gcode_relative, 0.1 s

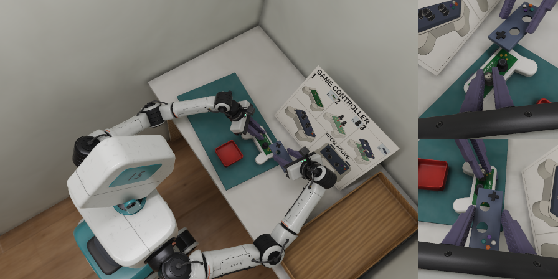R 633 -167 95, 15 62 -77, 97 -23 0, 53. L 636 -42 69, 39 -55 -73, -82 -58 0, 16. Base. Camera 78 -299 1333, 27 27 -92, 77 -64 4

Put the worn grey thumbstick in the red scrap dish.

T1 G91 G1 X0.0 Y0.0 Z0.0 A0.0 B0.0 C0.0 S43.0
T2 G91 G1 X-2.0 Y0.3 Z8.1 A0.0 B0.0 C0.0 S0.0
